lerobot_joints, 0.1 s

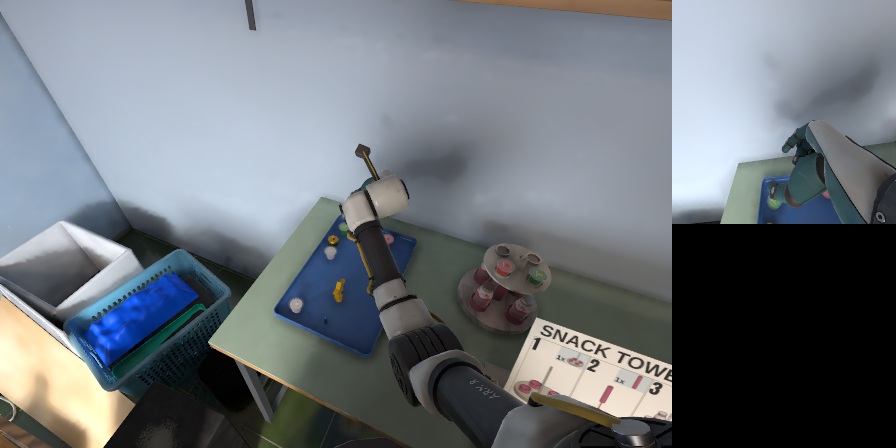R joints 33 8 73 -14 -52 83, 694 -332 201, 65 30 -70, 42 -91 1, 29, tips 15 16 124, 15 78 125, 6 43 74, -10 40 66, -21 39 59. Torso joints 385. Base. Head -20 43. Camera 85 -30 731, 67 -25 -70, -34 -94 1
{"j1.pos": 33.3, "j2.pos": 7.8, "j3.pos": 73.1, "j4.pos": -13.6, "j5.pos": -51.9, "j6.pos": 83.3, "grip.pos": 31, "thumb_x.pos": 15.2, "thumb_y.pos": 16.1, "thumb_z.pos": 124.3, "index_x.pos": 15.4, "index_y.pos": 77.5, "index_z.pos": 125.2, "middle_x.pos": 6.1, "middle_y.pos": 43.4, "middle_z.pos": 74.1, "ring_x.pos": -9.9, "ring_y.pos": 39.9, "ring_z.pos": 66.0, "little_x.pos": -21.2, "little_y.pos": 39.1, "little_z.pos": 59.4, "t1.pos": 384.6, "forward.pos": 0.0, "left.pos": 0.0, "turn_left.pos": 0.0, "pan.pos": -20.2, "tilt.pos": 43.1}

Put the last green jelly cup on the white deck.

{"j1.pos": 33.3, "j2.pos": 8.2, "j3.pos": 72.7, "j4.pos": -13.2, "j5.pos": -51.7, "j6.pos": 83.3, "grip.pos": 31, "thumb_x.pos": 15.3, "thumb_y.pos": 16.0, "thumb_z.pos": 124.2, "index_x.pos": 15.4, "index_y.pos": 77.9, "index_z.pos": 125.2, "middle_x.pos": 6.1, "middle_y.pos": 43.4, "middle_z.pos": 74.2, "ring_x.pos": -9.9, "ring_y.pos": 39.9, "ring_z.pos": 65.9, "little_x.pos": -21.0, "little_y.pos": 39.0, "little_z.pos": 59.5, "t1.pos": 384.5, "forward.pos": 0.0, "left.pos": 0.4, "turn_left.pos": 0.0, "pan.pos": -20.2, "tilt.pos": 43.1}
